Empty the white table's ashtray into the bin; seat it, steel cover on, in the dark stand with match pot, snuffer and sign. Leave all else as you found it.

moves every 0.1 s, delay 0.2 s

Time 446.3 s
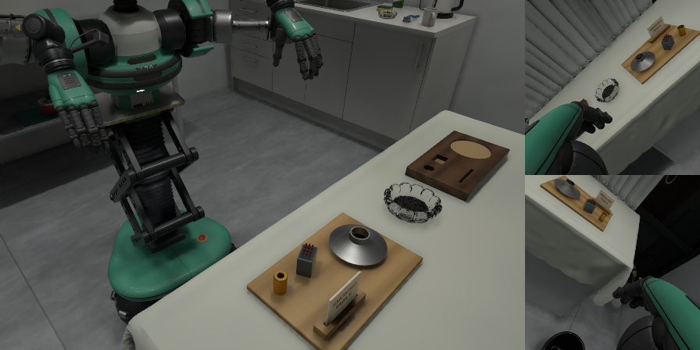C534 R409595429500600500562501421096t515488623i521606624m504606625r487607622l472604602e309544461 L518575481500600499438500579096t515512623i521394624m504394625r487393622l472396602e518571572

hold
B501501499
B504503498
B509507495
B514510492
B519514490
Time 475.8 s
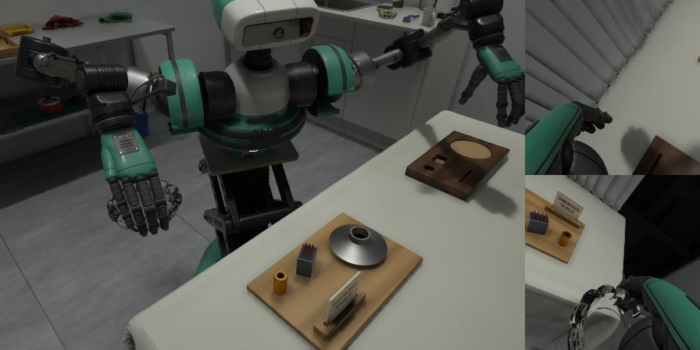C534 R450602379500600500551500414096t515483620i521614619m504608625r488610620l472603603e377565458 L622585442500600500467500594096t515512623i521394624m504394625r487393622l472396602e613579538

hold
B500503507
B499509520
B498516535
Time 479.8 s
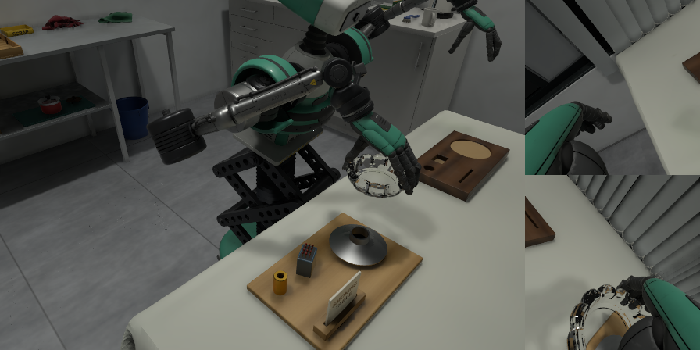C534 R558603405500600500590501456096t515483620i521614619m504608625r487609620l472603603e457588416 L665584548500600499421500562096t515512623i521394624m504394625r487393622l472396602e605579624

R538502533500494500500e546506480
R541501535500494500500e552507481
R542503537500494500500e555506485
R542502537500494500500
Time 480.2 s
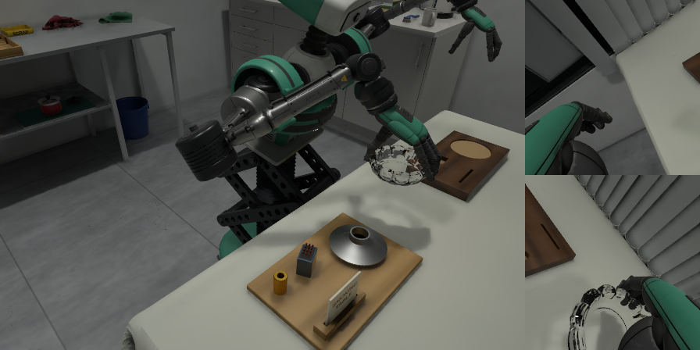C534 R573604417500600500593500463096t515483620i521614619m504608625r487609620l472603603e472591407 L665585547500600499421500562096t515512623i521394624m504394625r487393622l472396602e606579623

R542501537500493500500
R541502536500493500500
R541502536499494499500
R541502536500494499500
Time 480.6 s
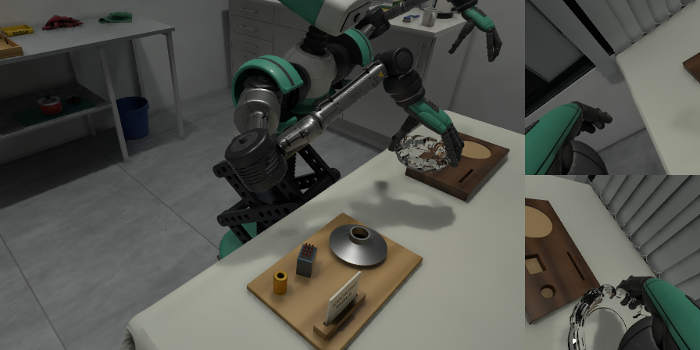C534 R591605432499600500596501472096t516483620i521614619m504608625r487609620l472603603e496593402 L665585547500600499421500562096t515512623i521394624m504394625r487393622l472396602e606579623

R541502537500494499500t495516503r502489503e549496511
R541502536500494499500e547494514
R541502536499494499500e545495517
R541502535500494500500e544496520
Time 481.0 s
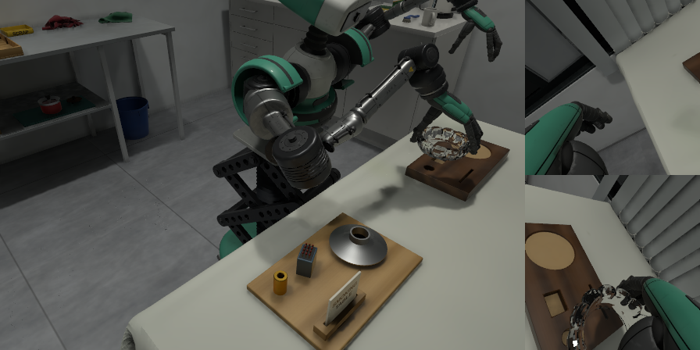C534 R608607447499600499598501480096t515483620i521614619m504608625r487609620l472603603e518593404 L665585547500600500421500562096t515512623i521394624m504394625r487393622l472396602e606579623

R541501536500494499500e542496523
R541502535500494499500e539497525
R540502534500493499500e536496527
R537504531500494499500e532497527
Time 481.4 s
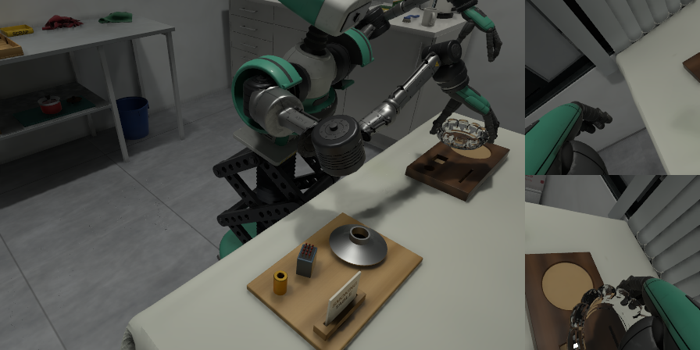C534 R625608462499600499599501489096t515483620i521614619m504608625r487609620l472603603e537591412 L665585548500600500421500562096t515512623i521394624m504394625r487393622l472396602e606579623

R533506528500494499500e527499525
R525511521500496499500e519502519
R518515514
R509517506
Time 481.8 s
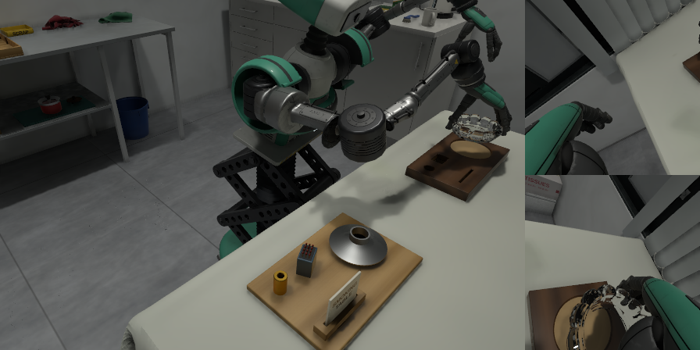C534 R640611474499600499600501498096t515483620i521614619m504608625r487609620l472603603e551590423 L665585548500600499421500562096t515512623i521394624m504394625r487393622l472396602e606579623

R503516502
R499510499
hold
Rt494516503m501492501
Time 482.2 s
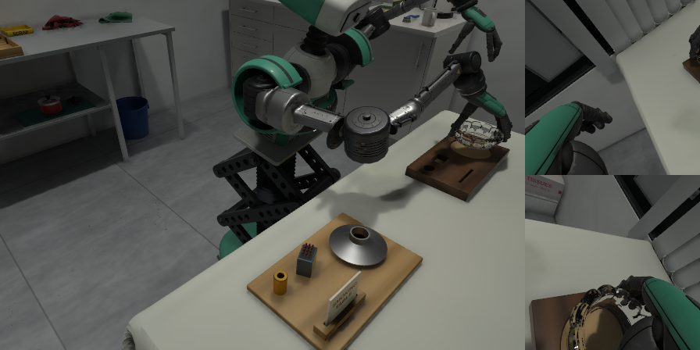C534 R644619477499600499600501498096t515483620i521614619m504608625r487609620l472603603e555593427 L665585548500600499421500562096t515512623i521394624m504394625r487393622l472396602e606579623

hold
hold
hold
hold
hold
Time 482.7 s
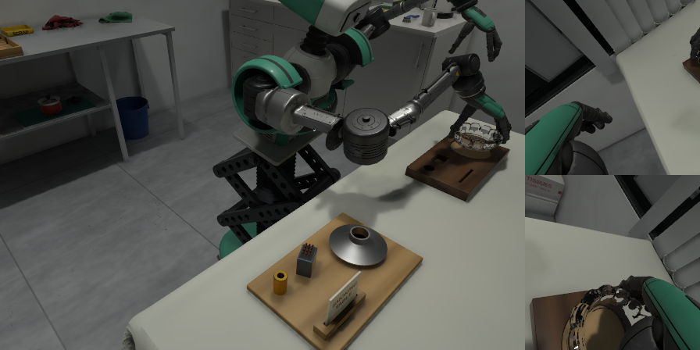C534 R644619477500600499600500498096t515483620i521614619m504608625r487609620l472603603e554594426 L665585548500600499421500562096t515512623i521394624m504394625r487393622l472396602e606579623

R499497500
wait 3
R499499500
R499501500
R499504500
R499504501
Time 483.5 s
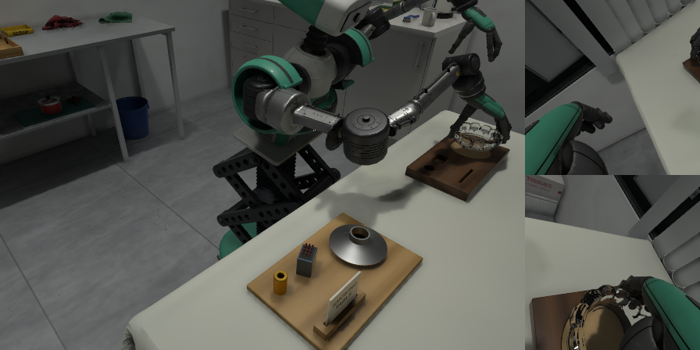C534 R644619477500600499600500498096t514483620i521614619m504608625r487609620l472603603e554594426 L665585548500600499421500562096t515512623i521394624m504394625r487393622l472396602e606579623

R499504501
R499504500500500500500
R499504500
R500503500
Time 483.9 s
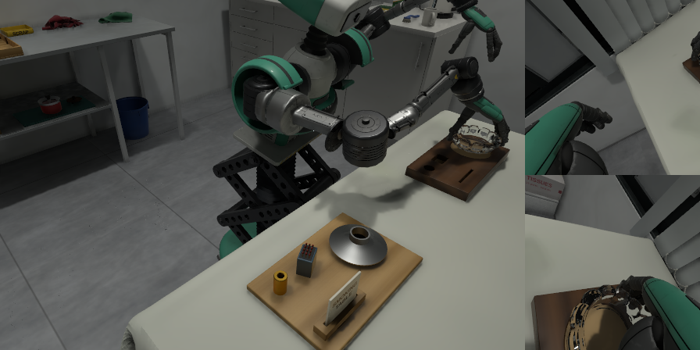C534 R644621477500600499600500498096t514483620i521614619m504608625r487609620l472603603e554595426 L665585548500600499421500562096t515512623i521394624m504394625r487393622l472396602e606579623

R500503500
R499504500
R499504500t496517503
hold
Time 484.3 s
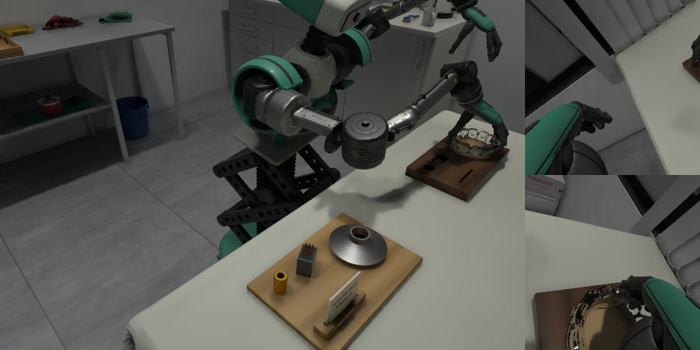C534 R644624477500600499600500498096t514483620i521614619m504608625r487609620l472603603e554596426 L665585548500600499421500562096t515512623i521394624m504394625r487393622l472396602e606579623

Rt501522504i500485505m500490501r500495501
R500498500
hold
hold
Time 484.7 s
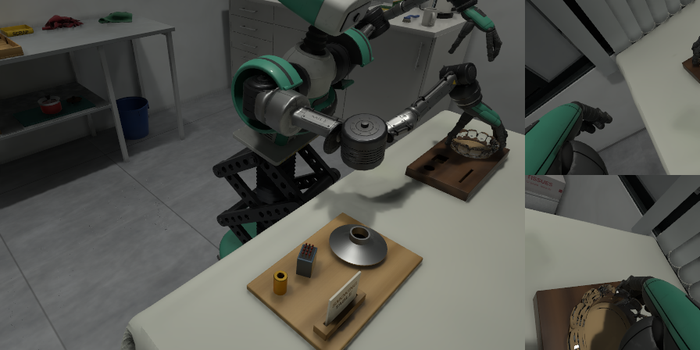C534 R644624477500600499600500498096t516483621i521614619m504608625r487610620l472603603e553597426 L665585548500600499421500562096t515512623i521394624m504394625r487393622l472396602e606579623

Rt496520504r502495501
hold
Rt495520504
R499500500t498513503i499490504m500494501r501497501
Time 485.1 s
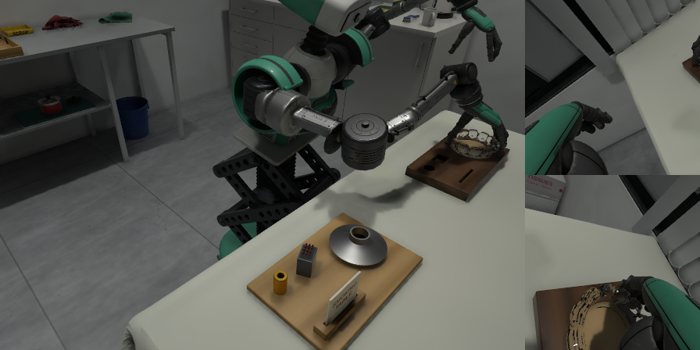C534 R644624477499600500600501498096t517483621i521615619m504608625r487610620l472603603e554597426 L665585548500600499421500562096t515512623i521394624m504394625r487393622l472396602e606579623

Rt500502501i500498501m500499500r500499500
Rt501499500i500501500m500501500r500501500l500501500
Rt501499499i500501499m500501499r500501499l500501499
Rt501499499i500502498m500502498r500502499l500503498
Rt500499499i500502498m500503498r500503498l500503498
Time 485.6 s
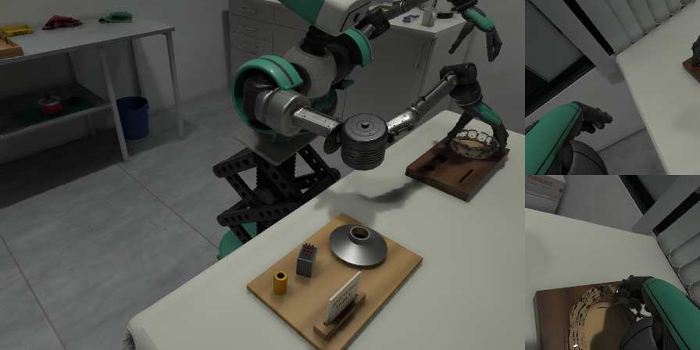C534 R644624477499600500600501498096t517481620i521617618m504609624r487611619l472603603e553597426 L665585548500600499421500562096t515512623i521394624m504394625r487393622l472396602e606579623

Rt499495496i500507494m500511492r500508494l500511493
Rt500488492i500512490m500515489r501510493l499515489
Rt498487491i500510492m500510492r501513491l498517485
Rt498491492m500509493l498512489
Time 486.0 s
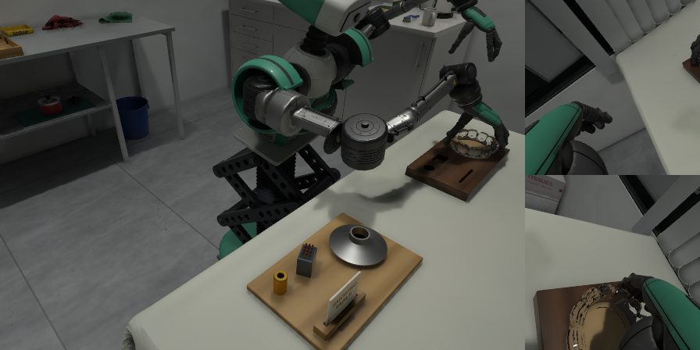C534 R643624477500600499600500498096t517477618i521622614m504617619r487617615l472608600e553597426 L665585548500600499421500562096t515512623i521394624m504394625r487393622l472396602e606579623

Ri500501499r500506495
Ri500498501l499504496
Rl499503497
hold
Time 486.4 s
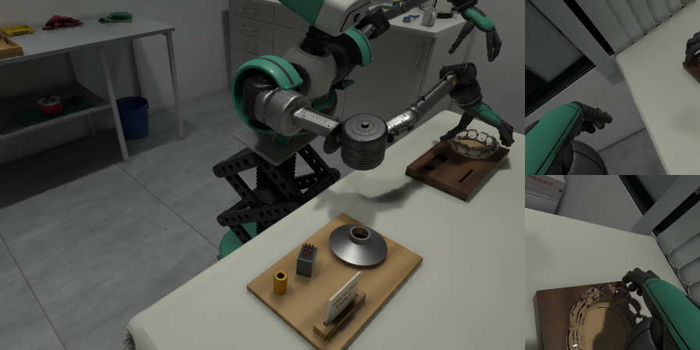C534 R644624477500600499600500498096t515466609i522630607m504628611r488628608l470621588e553597426 L665585548500600499421500562096t515512623i521394624m504394625r487393622l472396602e606579623

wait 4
R500499500
hold
R500496501
R499489501
R499481500
R500475500
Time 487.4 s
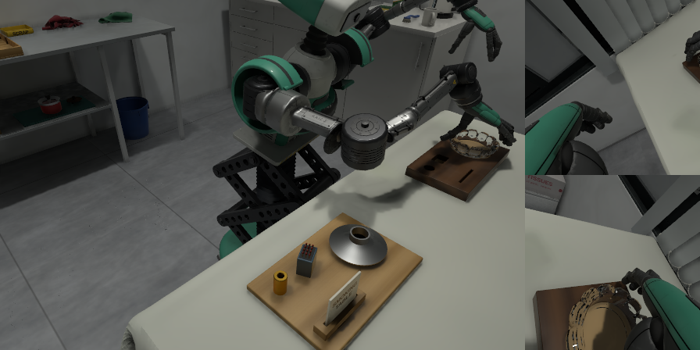C534 R644624477500600499600500498096t515466608i521628608m504629610r488629606l470623586e554596426 L665585548500600499421500562096t515512623i521394624m504394625r487393622l472396602e606579623

R500473500
R500474501
R499480501
R500489500
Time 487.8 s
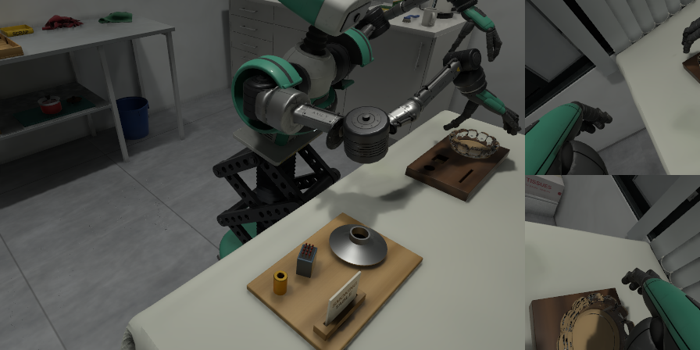C534 R644615477500600499600500498096t515466608i521628608m504629610r488629606l470623586e555592427 L665585548500600499421500562096t515512623i521394624m504394625r487393622l472396602e606579623

hold
hold
hold
hold
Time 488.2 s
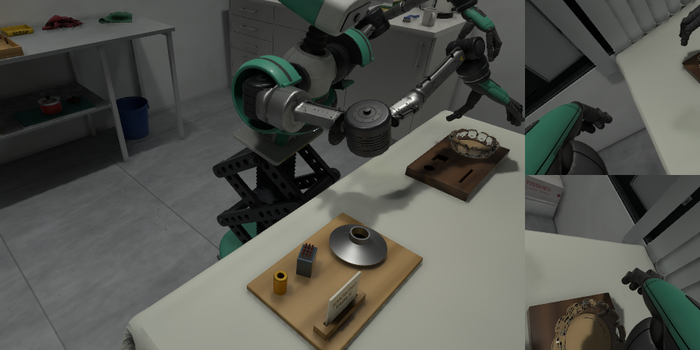C534 R644610477499600499600501498096t515466608i521628608m504629610r488629606l470623586e555590428 L665585548500600499421500562096t515512623i521394624m504394625r487393622l472396602e606579623

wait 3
Ri500500501
Rt500503503i500496505m501497502r500495503
Rt503510508i501489510m501491507r499465510l501486512
Rt499517513i502485512m502485512r501425492l504450519
Rt498518511i502485509m502485511r502422464l508423495
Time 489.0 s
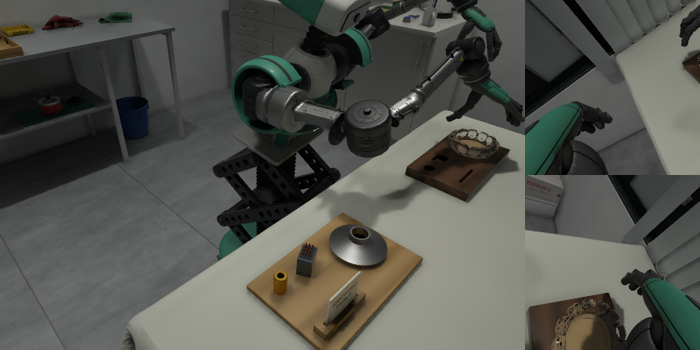C534 R644610477500600499600500498096t515467610i521626611m504627611r488625608l470623587e555590428 L665585548500600499421500562096t515512623i521394624m504394625r487393622l472396602e606579623

Rt500513507i501488506m502486509r502451455l507434462
Rt500507503i500492504l504468456
Ri500496502m500495502l501495476
Rl501500495
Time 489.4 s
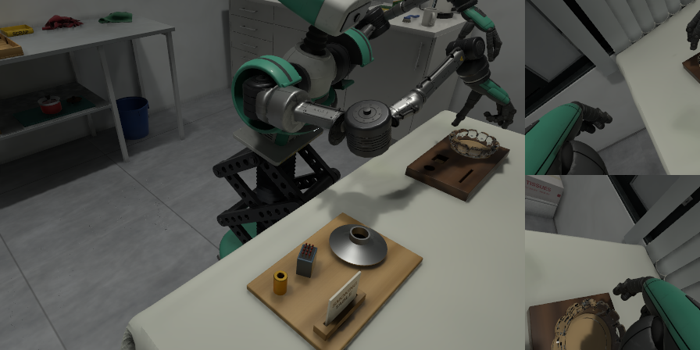C534 R644610477500600499600500498096t515486622i523609623m506609624r489541575l478540575e555590428 L665585548500600499421500562096t515512623i521394624m504394625r487393622l472396602e606579623

R497500498t500501500i500498501m500498500r501500498l501500498
R490500491500502500500m500499500r501500498
R481499482501504500500i500497501r500500496l500500497
R474498474501506500500t500501501i500498501m500498500r500500498e477501476
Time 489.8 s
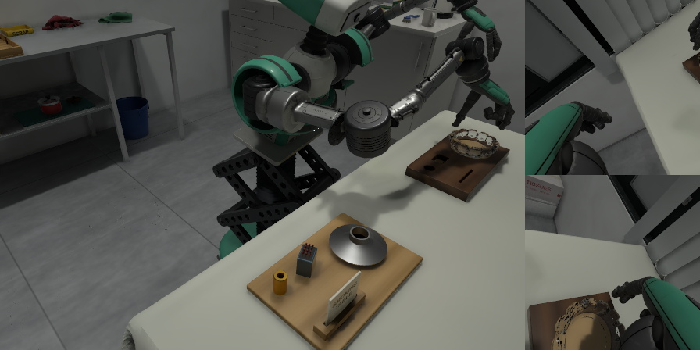C534 R643610476500600499600500498096t515489623i523605624m506606625r490540570l479539562e555590427 L665585548500600499421500562096t515512623i521394624m504394625r487393622l472396602e606579623

R468499469500507500500t500503501i500497501m500496500r500500498
R464499465500507501500
R461499462500508501500t500505501i500497500m500496500
R459498460500508501500t500506501i500499500r500500499
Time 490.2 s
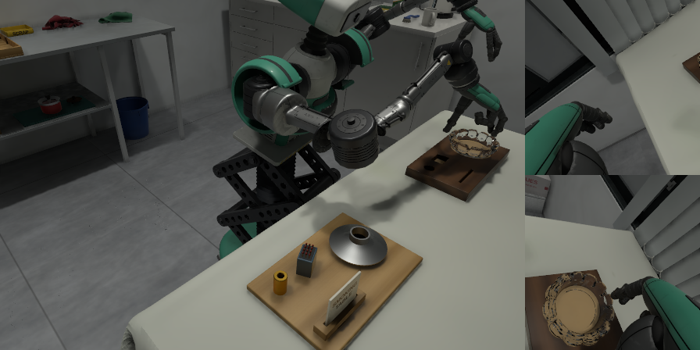C534 R631609466500600500599500489096t515490624i523602626m506603625r490540567l479539560e546591419 L665585548500600499421500562096t515512623i521394624m504394625r487393622l472396602e606579623

R458498460500508501500t500501500i500503499m500499500
R459498460500508501500t500503500i501502499m500497500e454502479
R459498460500509500500i501502499m500495500e452499483
R459498460500509500500
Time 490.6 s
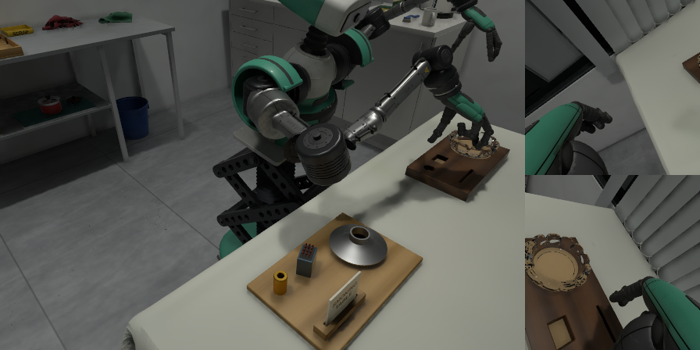C534 R614609449500600500598500478090t515495625i523599627m506600625r490540566l479539559e529594408 L665585548500600499421500562096t515512623i521394624m504394625r487393622l472396602e606579623

R458498460500508501500t500502499i500498498m500496500
R458499460500508501500i500499498m500499500
R459498460500509501500t500508501i500503499m500496500r500500499l500500499
R459498460500509500500t500501500i500504499m500499500r500500501l501500500
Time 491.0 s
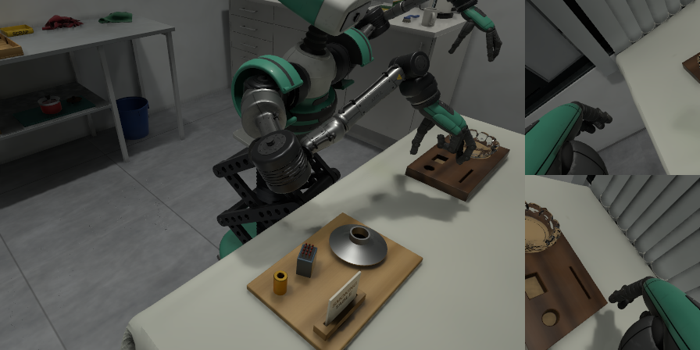C534 R597608433500600500594500466081t515498624i523594627m506595625r490540566l479539559e508594402 L665585548500600499421500562096t515512623i521394624m504394625r487393622l472396602e606579623

R459498460500508500500t500504500i500497500m500495500r500500501
R459498460500508500500i500491499l500500501
R459498460500508501500t500503500i500490500m500495500
R459498460500509501500t500504500i500497500
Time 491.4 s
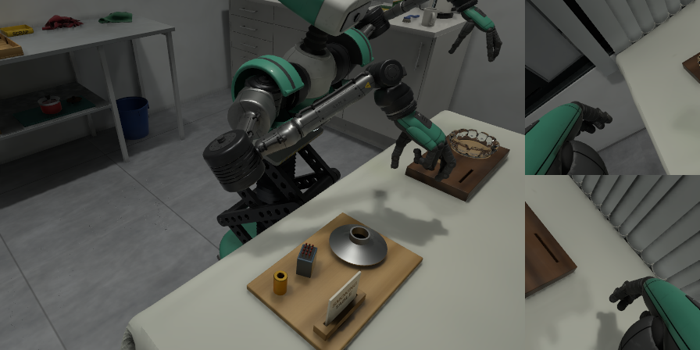C534 R578608415501600500588499453073t515503625i523592626m506590625r490540566l479539560e480594404 L665585548500600499421500562096t515512623i521394624m504394625r487393622l472396602e606579623

R459498460500509500500i500495500m500496500
R460498461500509500500t500504500
R461499463500509500500t500504500m500495500
R465500466500509500500t500504500i500497500
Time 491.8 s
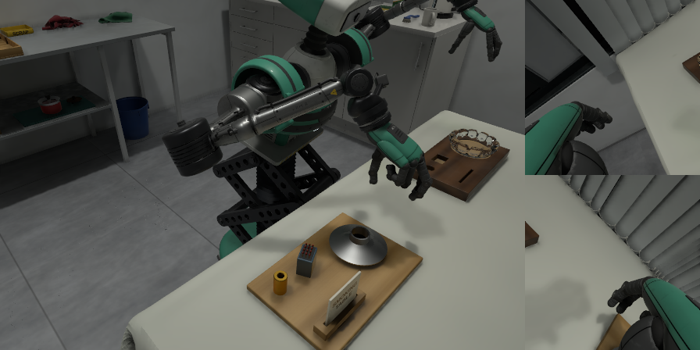C534 R563608400500600500583500444065t515507625i523586626m506586625r490540566l478539560e465591410 L665585548500600499421500562096t515512623i521394624m504394625r487393622l472396602e606579623

R470503471500507500500m500498500r500500499e478495517
R478508479t500510499i500493499m500495499r500500498l501500498
R486510486499501500500t500499500i501500500m500499500r499500500l501500500
Rt500499500i500501500m500501500r500500501
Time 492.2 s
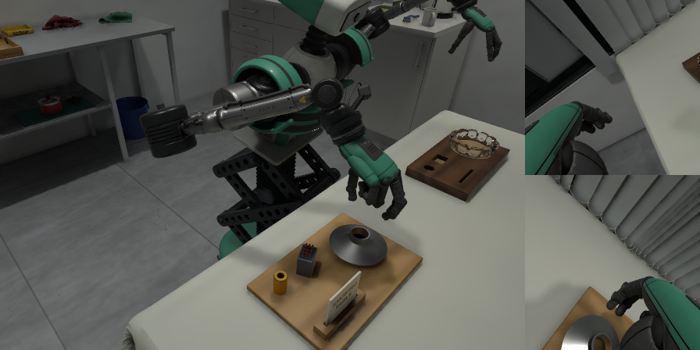C534 R549608387500600501576500435057t515511625i523582625m506582625r490540566l478539560e452587419 L665585548500600499421500562096t515512623i521394624m504394625r487393622l472396602e606579623

R498502499r500500501l500500501
hold
R500500500
R501503499t500502500i500499500m500499500
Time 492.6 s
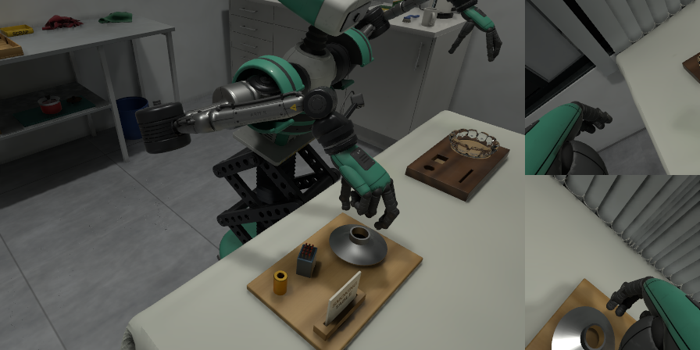C534 R547611385500600500576500435056t515511625i524582625m506582625r490540566l479539560e449586422 L665585548500600499421500562096t515512623i521394624m504394625r487393622l472396602e606579623

R501511499t500507500i500497500m500497500r500500499l500500499
R502519499t500504500i500496500m500496500r500501500l500500499
R501522499500501501500t500506500
R500520499t499500500i500499500m500499500l500500501
